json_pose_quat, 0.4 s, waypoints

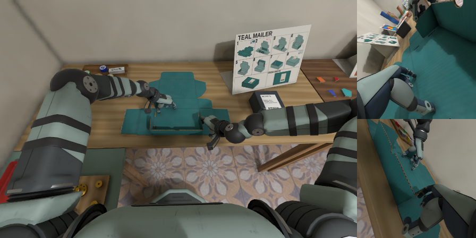R 434 -138 41, 11 5 -99, 91 40 12, 36, tips 13 6 94, 12 73 95, 6 36 63, -8 34 55. L 569 48 13, 0 0 -100, -27 96 0, 50, tips 14 2 104, 13 -83 104, 6 -37 62, -8 -34 55. Base. Head -1 58. Camera 117 -3 642, 53 -1 -85, -2 -100 0
{"right": {"position": [0.434, -0.138, 0.041], "rotation": [0.033, 0.547, 0.835, 0.051], "gripper": 0.036, "thumb": [0.013, 0.006, 0.094], "index": [0.012, 0.073, 0.095], "middle": [0.006, 0.036, 0.063], "ring": [-0.008, 0.034, 0.055]}, "left": {"position": [0.569, 0.048, 0.013], "rotation": [0.001, -0.138, 0.990, 0.001], "gripper": 0.050, "thumb": [0.014, 0.002, 0.104], "index": [0.013, -0.083, 0.104], "middle": [0.006, -0.037, 0.062], "ring": [-0.008, -0.034, 0.055]}, "base": [0.000, 0.000, 0.000], "head": [-0.023, 1.012]}

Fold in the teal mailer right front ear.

{"right": {"position": [0.423, -0.100, 0.045], "rotation": [0.033, 0.607, 0.793, 0.042], "gripper": 0.022, "thumb": [0.014, 0.016, 0.090], "index": [0.014, 0.062, 0.091], "ring": [-0.009, 0.034, 0.055]}, "left": {"position": [0.567, 0.048, -0.003], "rotation": [-0.003, -0.137, 0.991, -0.004], "gripper": 0.034, "thumb": [0.010, -0.004, 0.104], "index": [0.012, -0.080, 0.105], "ring": [-0.008, -0.034, 0.054]}, "head": [-0.022, 1.012]}
